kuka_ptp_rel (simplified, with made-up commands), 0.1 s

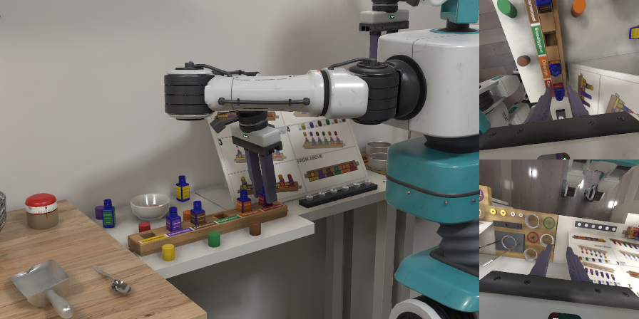R joints 116 39 -91 94 -69 104 -123, 450 -190 262, 0 0 -100, 0 100 0, 38. L joints 93 62 -101 119 93 -74 -34, 392 223 41, 0 -17 -99, 100 1 0, 38. Torso joints 378. Base. Camera -768 1040 554, 80 -52 -29, -55 -84 -2

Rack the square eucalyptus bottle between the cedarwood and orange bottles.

L: PTP_REL {A1 0.79, A2 0.13, A3 0.66, A4 0.18, A5 0.94, A6 -1.02, A7 0.05}
